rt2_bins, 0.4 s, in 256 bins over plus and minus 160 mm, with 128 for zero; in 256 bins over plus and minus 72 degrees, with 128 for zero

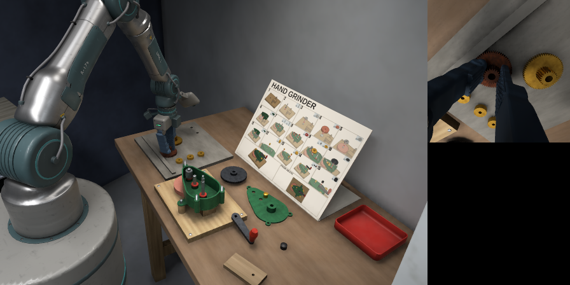R 560 140 32, 0 -1 -100, 97 26 0, 20. Base. Camera -213 -674 759, 66 52 -54, 62 -78 1

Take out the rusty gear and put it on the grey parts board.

0 128 128 127 128 128 128 227 128 128 128
